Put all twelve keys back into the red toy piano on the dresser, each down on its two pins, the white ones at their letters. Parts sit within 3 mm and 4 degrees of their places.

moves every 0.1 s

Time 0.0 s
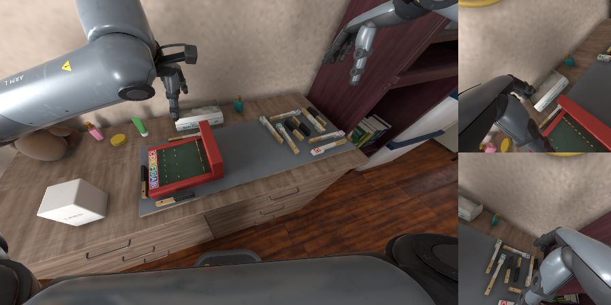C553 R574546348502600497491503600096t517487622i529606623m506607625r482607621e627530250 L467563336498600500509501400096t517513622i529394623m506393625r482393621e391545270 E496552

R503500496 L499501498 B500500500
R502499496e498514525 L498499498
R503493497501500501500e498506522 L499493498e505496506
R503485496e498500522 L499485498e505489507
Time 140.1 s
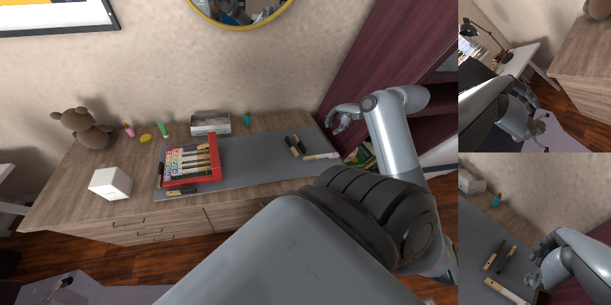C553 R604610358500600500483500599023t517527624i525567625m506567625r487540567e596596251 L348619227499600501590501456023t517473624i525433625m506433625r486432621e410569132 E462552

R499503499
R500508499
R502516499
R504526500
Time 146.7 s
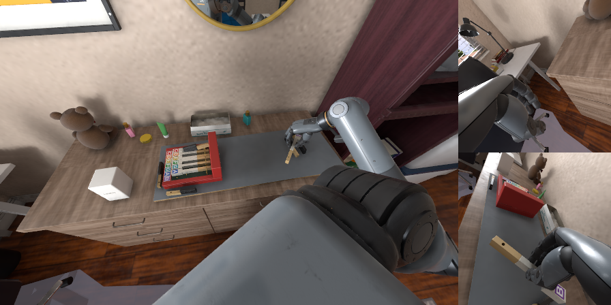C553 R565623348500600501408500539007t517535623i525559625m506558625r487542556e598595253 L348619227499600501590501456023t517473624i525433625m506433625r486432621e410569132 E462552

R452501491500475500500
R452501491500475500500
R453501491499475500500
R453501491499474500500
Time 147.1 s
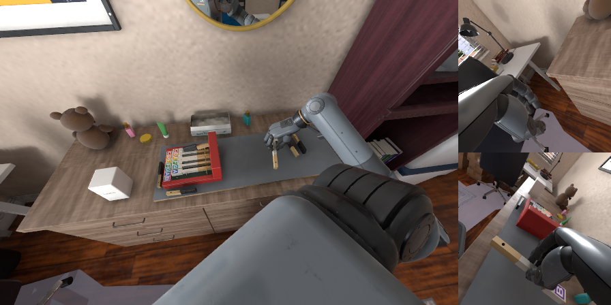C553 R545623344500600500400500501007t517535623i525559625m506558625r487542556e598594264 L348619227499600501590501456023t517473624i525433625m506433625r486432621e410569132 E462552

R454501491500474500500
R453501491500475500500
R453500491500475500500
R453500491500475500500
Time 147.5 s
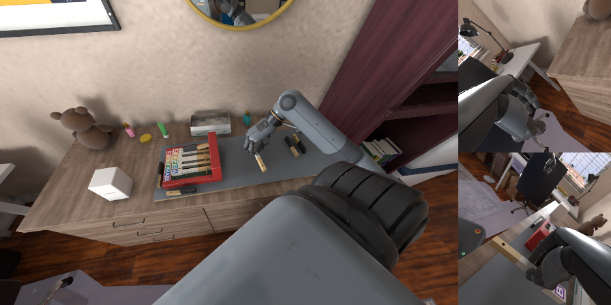C553 R525623340500600500407500462007t517535623i525559625m506558625r487542556e595593280 L348619227499600501590501456023t517473624i525433625m506433625r486432621e410569132 E462552

R453501491500475500500
R453501492500475500500
R453501492500475500500e474502537
R452501491500475500500e469503535
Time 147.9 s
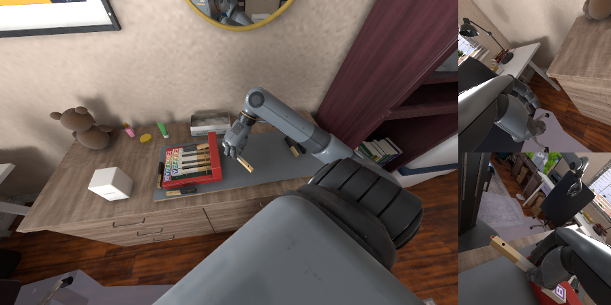C553 R505623336500600500428500430007t517535623i525559625m506558625r487542556e585593298 L348619227499600501590501456023t517473624i525433625m506433625r486432621e410569132 E462552

R451500491500474500500e470495536
R451500491500474501500e470489536
R452500491500475501500e469487533
R452500491500475500500e466487530
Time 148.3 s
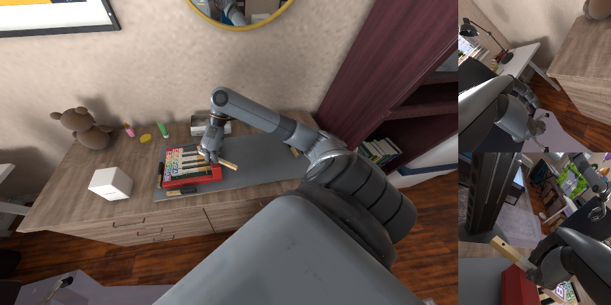C553 R488623333500600500457500410007t517535623i525559625m506558625r487542556e567590315 L348619227499600501590501456023t517473624i525433625m506433625r486432621e410569132 E462552

R452500491500475500500e463483529
R452501491500475501500e463478526
R454501492500475501500e463477522
R457500493500476501500e464478517
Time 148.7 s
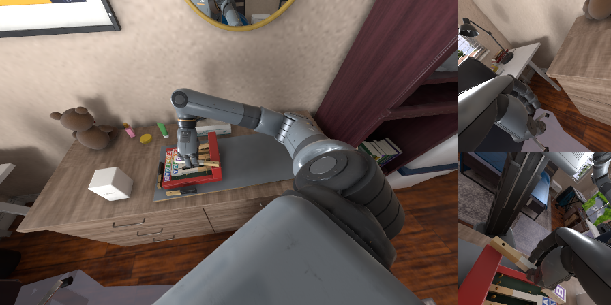C553 R465623328500600500499500400007t517535623i525559625m506558625r487542556e544582327 L348619227499600501590501456023t517473624i525433625m506433625r486432621e410569132 E462552

R466500494499480500500t504522491i499488495m500488494r500501500e473481511
R476501496500485500500e485484507
R487505498500491501500e500488505
R495508499500496501500e511493503
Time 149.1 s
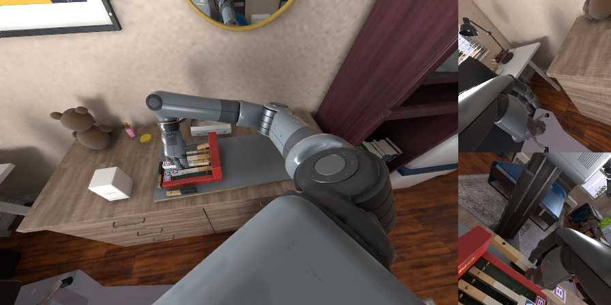C553 R457624327500600499519499402007t518535623i525559624m506558625r486543556e530576331 L348619227499600501590501456023t517473624i525433625m506433625r486432621e411569132 E462552

R498517500
R498526500
R498532500
R498531501
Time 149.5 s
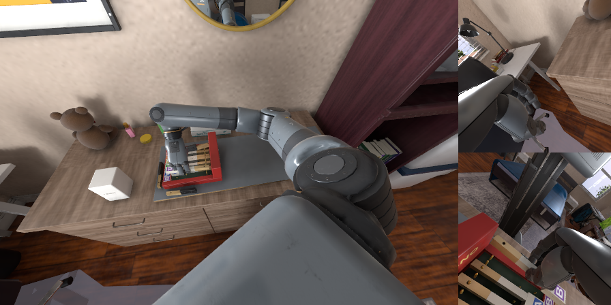C553 R457635326500600499520499402007t518535623i525559624m506558625r486543556e529579329 L348619227499600501590501456023t517473624i525433625m506433625r486432621e410569132 E462552

R499524500
R499516499
R499508500
R499503500t502522491
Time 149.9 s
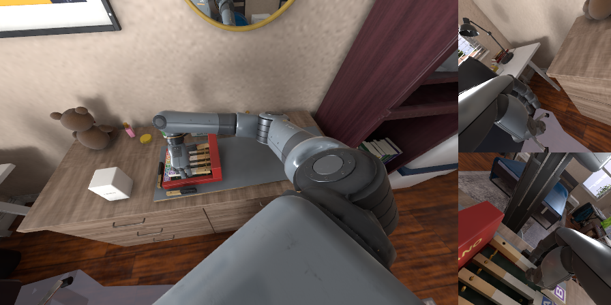C553 R457641326499600499519499402007t518535623i525559624m506558625r486543556e528582328 L348619227499600501590501456023t517473624i525433625m506433625r486432621e410569132 E462552

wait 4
R499502500
hold
hold
R498501500
hold
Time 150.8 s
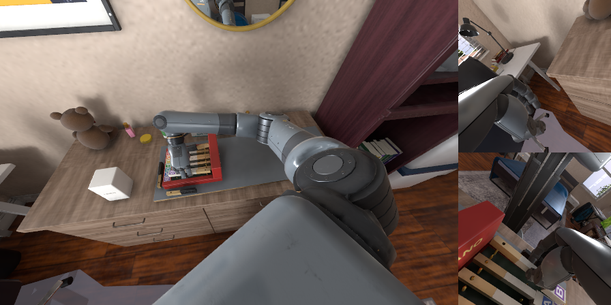C553 R457641327499600499519499402007t517535623i525559624m506558625r486543556e528582328 L348619227499600501590501456023t517473624i525433625m506433625r486432621e410569132 E462552

hold
R499502500499498499500
R499503500497496499500
R499504500497496499500
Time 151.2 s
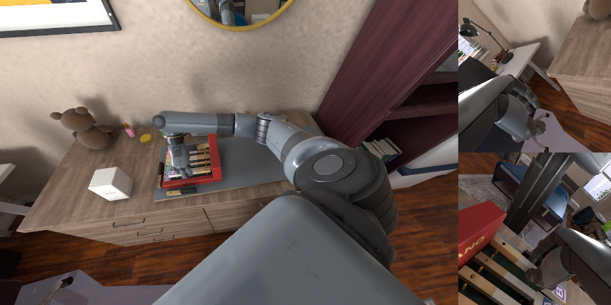C553 R457641327500600497523497403007t517535623i525559624m506558625r486543556e527582328 L348619227499600501590501456023t517473624i525433625m506433625r486432621e410569132 E462552

R499504500497496499500
R499505500
R499507500
R499507499
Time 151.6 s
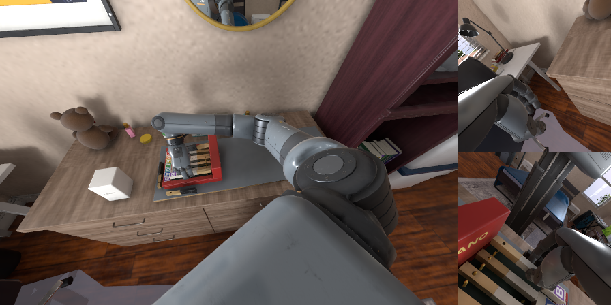C553 R457643327501600495526495404007t517535623i525559624m506558625r486543556e525582327 L348619227499600501590501456023t517473624i525433625m506433625r486432621e410569132 E462552

R498507499
R498507500
R498506500
R499505500
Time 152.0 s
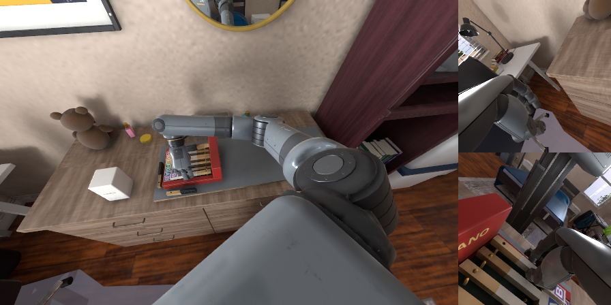C553 R457645327501600495526495404007t517535623i525559624m506558625r486543556e525583327 L348619227499600501590501456023t517473624i525433625m506433625r486432621e410569132 E462552

R499504500500501500500
R498503500
hold
hold
R499502500t501516495i499490497m500491496
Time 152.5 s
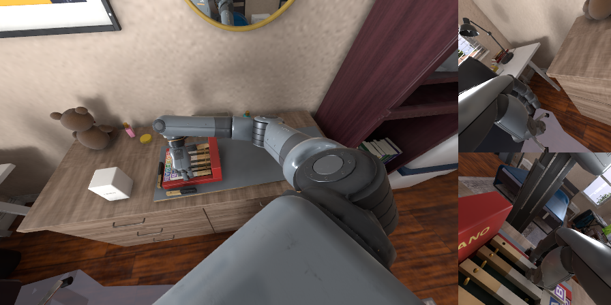C553 R457646327501600495525495403007t517535623i525559624m506558625r486543556e525584327 L348619227499600501590501456023t517473624i525433625m506433625r486432621e410569132 E462552

Rt500506499i500497499m500497499
Rt500499500i500501500m500501500
Ri500501500
Rt500499500i500502500m500502500
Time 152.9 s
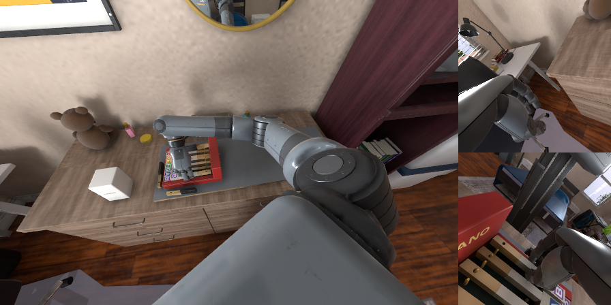C553 R457646327501600495525495403010t517534624i525561625m506560625r486543556e525584327 L348619227499600501590501456023t517473624i525433625m506433625r486432621e410569132 E462552

Rt500498500i500502500m500502500
Rt500496500i500503500m500503500
Rm500502499
Rt500495500i500501500
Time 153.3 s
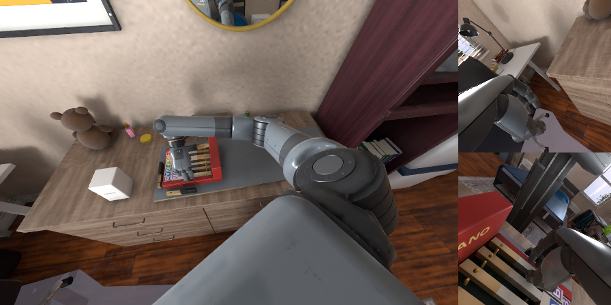C553 R457646327501600495525495403014t517533623i525564625m506563624r486543556e525584327 L348619227499600501590501456023t517473624i525433625m506433625r486432621e410569132 E462552

Ri500499500
Rt500495500
hold
Rt500495501
R498501501t500495501
hold
R498497501t500494502
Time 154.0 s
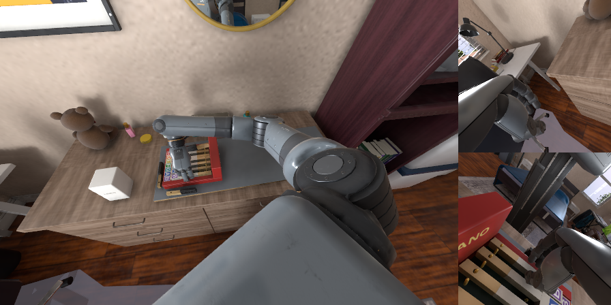C553 R457646327501600495525495403015t518532622i525563625m506563624r486543556e525584327 L348619227499600501590501456023t517473624i525433625m506433625r486432621e410569132 E462552

R499492500
R498488496501501500500
R497487490503502501500t500499500i500501499m500502500r500499502
R497492481506503501500t500502500i500501500r500499505e527494505
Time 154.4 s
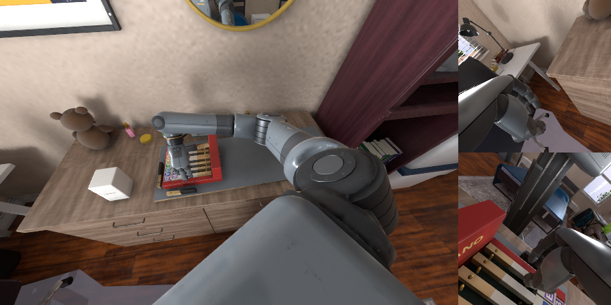C553 R457641325500600497523497403021t517526624i525563624m506564624r486543557e527582328 L348619227499600501590501456023t517473624i525433625m506433625r486432621e410569132 E462552

R497499472509505501500m500501500r500499505
R496505467510506502500i500501500r500499505
R495509468510506502500r500499505
R496511476508504501500r500499504
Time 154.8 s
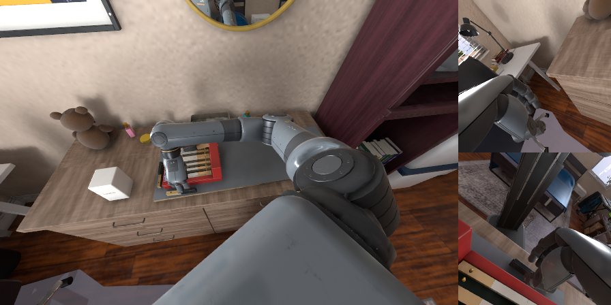C553 R456641313498599512515513402020t517528624i525564624m506565624r487541563e532583328 L348619227499600501590501456023t517473624i525433625m506433625r486432621e410569132 E462552

R497511484505502500500r500499503
R497508493502501500500
hold
R499502500
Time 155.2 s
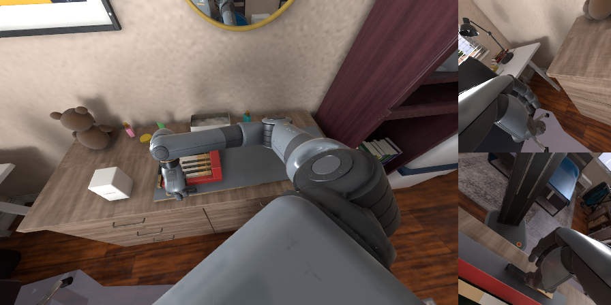C553 R456644309498598517513518402020t517528624i525564624m506565624r487540566e532585327 L348619227499600501590501456023t517473624i525433625m506433625r486432621e410569132 E462552

hold
hold
R497503502
R496506504
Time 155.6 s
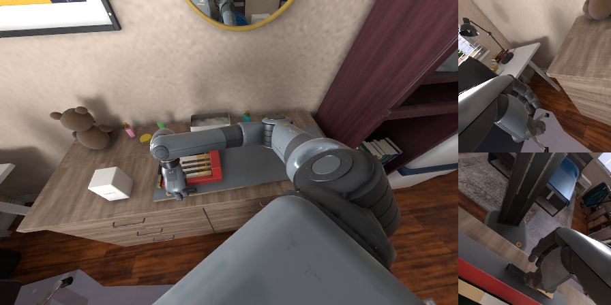C553 R455644309498599517513517402020t517528624i525564624m506565624r487540566e532585327 L348619227499600501590501456023t517473624i525433625m506433625r486432621e410569132 E462552

R496511504500499500500
R496514504
R497516503
R498515501
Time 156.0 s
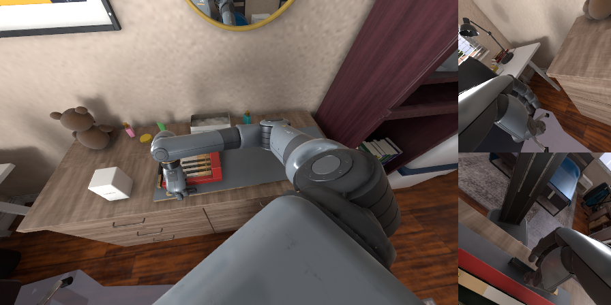C553 R455649311498598517514517403020t517528624i525564624m506565624r487540566e531586326 L348619227499600501590501456023t517473624i525433625m506433625r486432621e410569132 E462552

R499512500
R499508499
R498504499497500500500
R498502499494500499500
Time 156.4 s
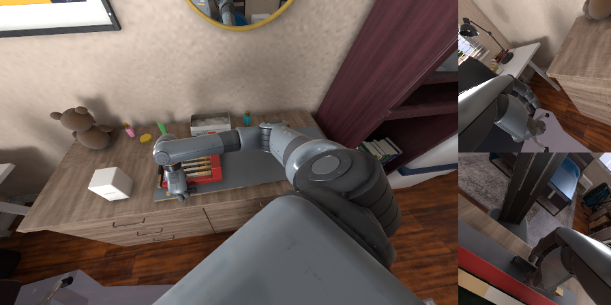C553 R455652311498599515514516402020t517528624i525564624m506565624r487540566e530587325 L348619227499600501590501456023t517473624i525433625m506433625r486432621e410569132 E462552

R499501498492500499500
R498501498492500499500t499503499i500499500m500498500
R498501498492500499500t500505499m500499500
R498501499493500499500t501512497i500496499m500496499r500500498
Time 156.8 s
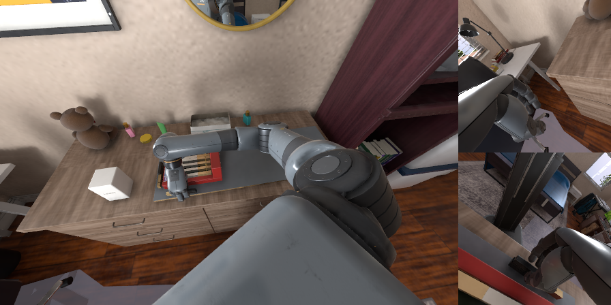C553 R455652310499600504514504401017t517531623i525564624m506563624r487540566e529588325 L348619227499600501590501456023t517473624i525433625m506433625r486432621e410569132 E462552

R499502499496500500500t500502500i500501500m500499500r500500501
Rt500507498i500497499m500496499r500500499
Rt500509497i500495499m500495498r500500497
Rt501512496i500494499m500494498r500500497
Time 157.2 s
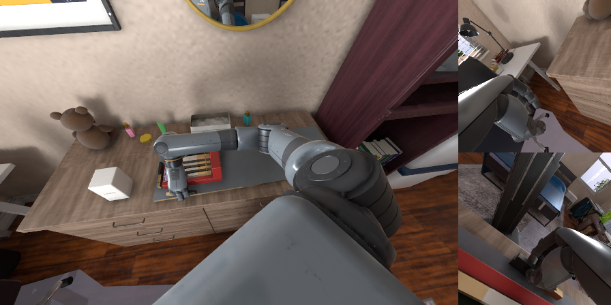C553 R455652309499600500514500401010t517536623i525562624m506561624r487540566e529589325 L348619227499600501590501456023t517473624i525433625m506433625r486432621e410569132 E462552

Rt502517494i499492498m500492497r500500497
Rt502517493i499491497r500500497
Rt502518493i499490497m500490496
Rt502518493r500500497
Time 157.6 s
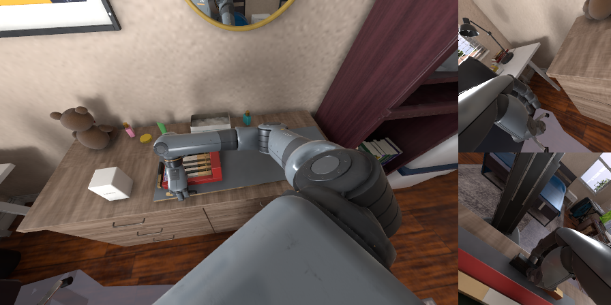C553 R455652309499600500514500401007t517537622i525561624m506560624r487540561e529589325 L348619227499600501590501456023t517473624i525433625m506433625r486432621e410569132 E462552

Rr500501497
hold
hold
Rr500501499
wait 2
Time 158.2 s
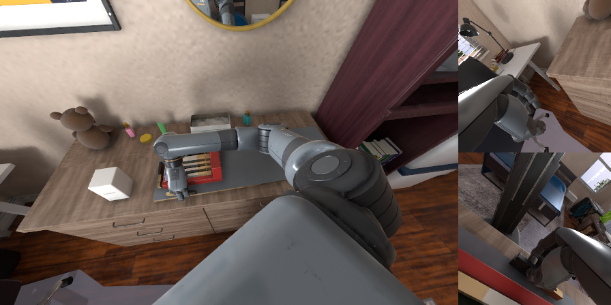C553 R455652309499600500515500401007t517537622i525561624m506560624r487542557e529589325 L348619227499600501590501456023t517473624i525433625m506433625r486432621e410569132 E462552

R498502500500500499500r500501499
hold
hold
R499502500
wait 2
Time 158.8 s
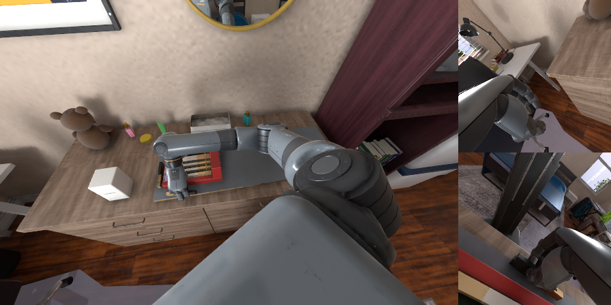C553 R455652309500600500515500401007t517537622i525561624m506560624r486543556e529589325 L348619227499600501590501456023t517473624i525433625m506433625r486432621e410569132 E462552

R498497500
R499489500
R499477500500504500500
R498469500499508500500
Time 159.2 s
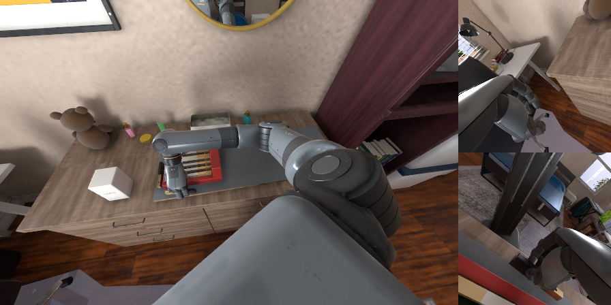C553 R455647309500600500512500401007t517537622i525561624m506560624r486543556e530587326 L348619227499600501590501456023t517473624i525433625m506433625r486432621e410569132 E462552

R498470502499515501500
R499476504500521501500
R500487505500525500500
R499496505500526500500
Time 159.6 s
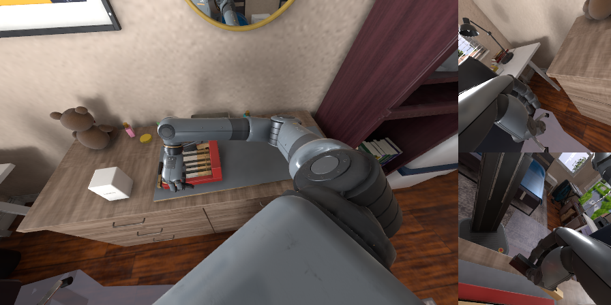C553 R455636311499600500483500401007t517537622i525561624m506560624r486543556e539584327 L348619227499600501590501456023t517473624i525433625m506433625r486432621e410569132 E462552

R499500506500526501500e541493497
R499501506500526501500
R499502505500526501500
R499502505500526501500
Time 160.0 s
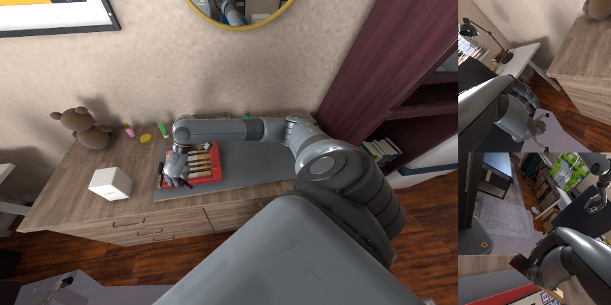C553 R455635313498600501451500413007t517537622i525561624m506560624r486543556e549583326 L348619227499600501590501456023t517473624i525433625m506433625r486432621e410569132 E462552

R499502505500526501500
R499502505500526500500
R499502505500527500500
R498502505501527501500
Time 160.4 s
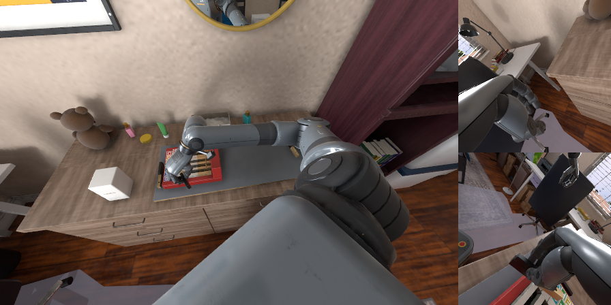C553 R455635317498600502418500443007t517537622i525561624m506560624r486543556e558583323 L348619227499600501590501456023t517473624i525433625m506433625r486432621e410569132 E462552

R498502505501526500500
R498502504500526500500
R499503505500526500500
R499503505501526500500
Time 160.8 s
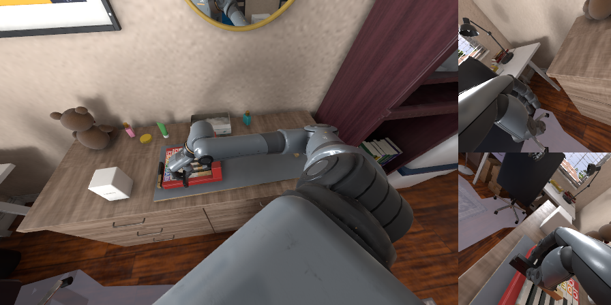C553 R456635319499600504402500480007t517537622i525561624m506560624r486543556e563587319 L348619227499600501590501456023t517473624i525433625m506433625r486432621e410569132 E462552

R498502505501526500500
R498502504501526500500
R498503505501526500500
R498503505501526500500
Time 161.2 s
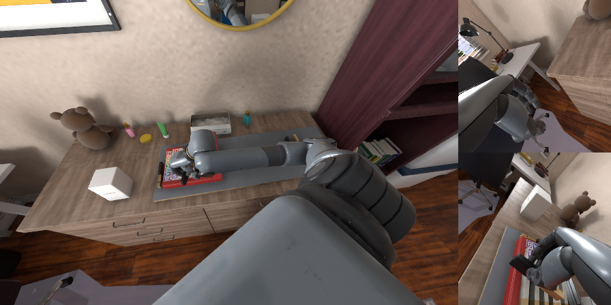C553 R456635322501600505402500520007t517537622i525561624m506560624r486543556e564595314 L348619227499600501590501456023t517473624i525433625m506433625r486432621e410569132 E462552

R498502506501526499500
R498502506501527499500
R498503506500527499500
R498503505500526499500
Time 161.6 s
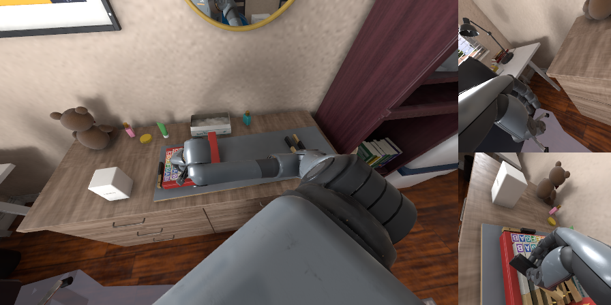C553 R456635325504600505418500557007t517537622i525561624m506560624r486543556e558603309 L348619227499600501590501456023t517473624i525433625m506433625r486432621e410569132 E462552

R498502506501526499500t503518493i499490496m500492496
R498502506501526499500
R498502506500526499500
R498503506500526499500
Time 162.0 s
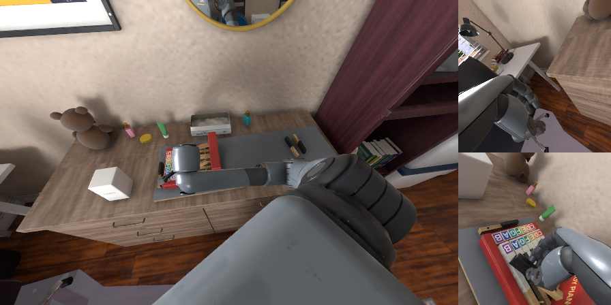C553 R456635327506600504446500584007t517537622i525560624m506560623r486543556e549609305 L348619227499600501590501456023t517473624i525433625m506433625r486432621e410569132 E462552

R499504506501525499500
R499505505501523499500
R498508503500518499500
R498510501500511500500
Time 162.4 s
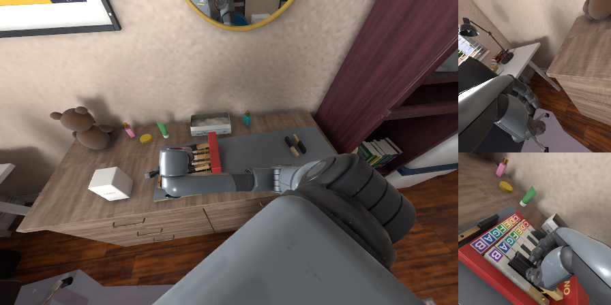C553 R456637329508600502477500597007t517537622i525560624m506560623r486543556e540613301 L348619227499600501590501456023t517473624i525433625m506433625r486432621e410569132 E462552

R498508500500505500500
hold
hold
hold
hold
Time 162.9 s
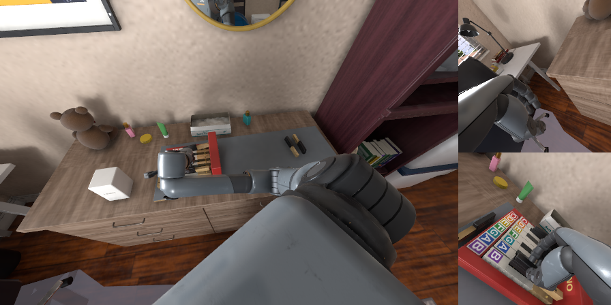C553 R456638329508600502482500598007t517537622i525560624m506560623r486543556e539614300 L348619227499600501590501456023t517473624i525433625m506433625r486432621e410569132 E462552

R499501500501499500500
R500501500503498500500
R500502500506497500500
R500502500507496501500e530493504
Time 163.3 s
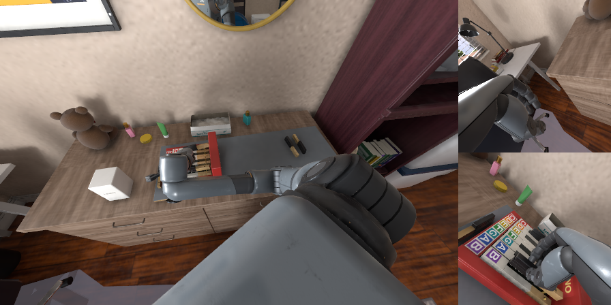C553 R457638330507599509478493597007t517537622i525560624m506560623r486543556e541613300 L348619227499600501590501456023t517473624i525433625m506433625r486432621e410569132 E462552

R500502499506496501500
R500502499504498501500
hold
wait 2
R498503500500500500500
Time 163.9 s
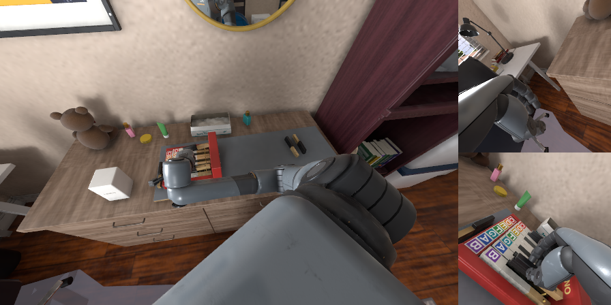C553 R457638330506599514476488596007t517537622i525560624m506560623r486543556e544613301 L348619227499600501590501456023t517473624i525433625m506433625r486432621e410569132 E462552

R499503499501499500500
R499504499
R498505499
R498506500
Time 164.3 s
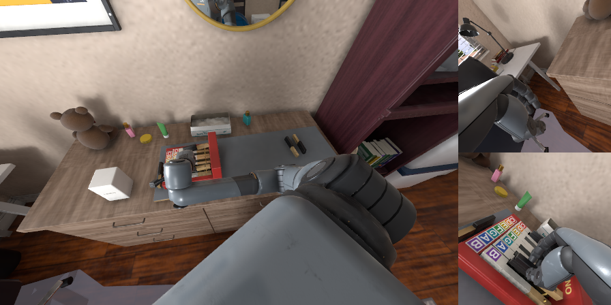C553 R457639330505599515475487596007t517537622i525560624m506560623r486543556e545613301 L348619227499600501590501456023t517473624i525433625m506433625r486432621e410569132 E462552

R499506500
R499506500
R499507500
R498507500
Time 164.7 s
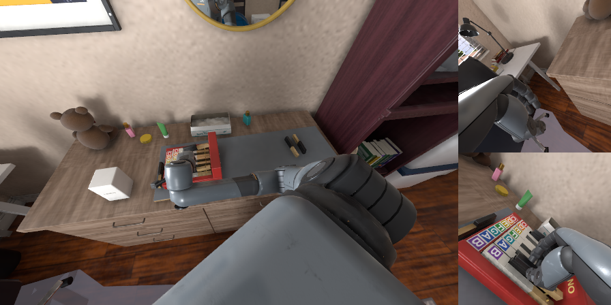C553 R457641330505599515475487596007t517537622i525560624m506560623r486543556e545613301 L348619227499600501590501456023t517473624i525433625m506433625r486432621e410569132 E462552

R498506500
R499506500500500501500
R500506500500500503500
R500506500499500504500m500493498
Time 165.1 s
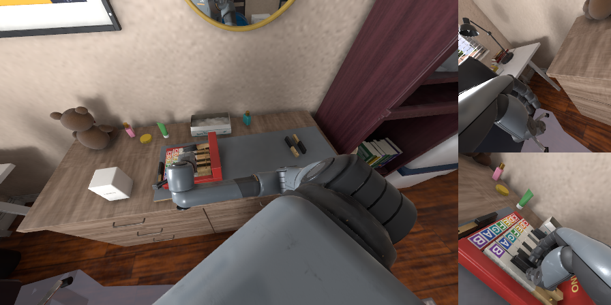C553 R457643330503599515475486596007t518537622i525561624m506559623r486543556e547613300 L348619227499600501590501456023t517473624i525433625m506433625r486432621e410569132 E462552

R500506500499500504500
R500505500499500503500
hold
hold
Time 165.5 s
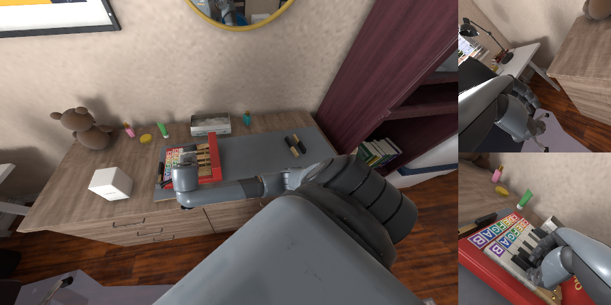C553 R458644330499599514475486596007t518537622i525561624m506560624r486543556e549613299 L348619227499600501590501456023t517473624i525433625m506433625r486432621e410569132 E462552

hold
Rt501510497i500495499m500496499
Rt500501500i500499500m500499500
Rt500499500i500501500m500501500
